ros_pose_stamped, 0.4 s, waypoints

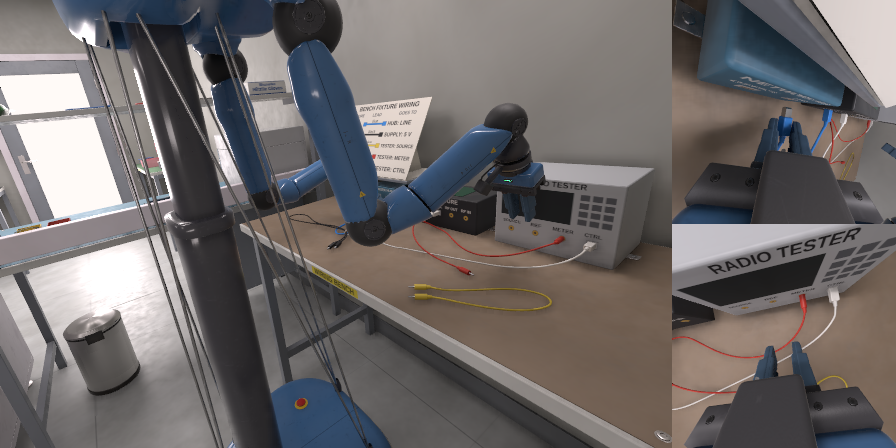R 479 -385 133, 40 0 -91, 0 -100 0, 24. L 521 145 55, 39 -58 -71, 2 -77 64, 19. Base. Camera -255 -742 403, 52 79 -33, 81 -58 -11
right_pose: {position: {x: 0.4792, y: -0.3849, z: 0.1332}, orientation: {x: -0.978, y: 0.001, z: -0.206, w: 0.001}}
right_gripper: {position: 0.0238}
left_pose: {position: {x: 0.5208, y: 0.1448, z: 0.0547}, orientation: {x: 0.922, y: 0.078, z: 0.185, w: 0.332}}
left_gripper: {position: 0.0190}
base: {forward: 0.0000, left: 0.0000, turn_left: 0.000}

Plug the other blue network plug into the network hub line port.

right_pose: {position: {x: 0.4795, y: -0.3849, z: 0.1331}, orientation: {x: -0.979, y: 0.001, z: -0.206, w: 0.001}}
left_pose: {position: {x: 0.5344, y: 0.1452, z: 0.0549}, orientation: {x: 0.920, y: 0.074, z: 0.185, w: 0.337}}
left_gripper: {position: 0.0000}
base: {forward: -0.0001, left: 0.0000, turn_left: 0.000}
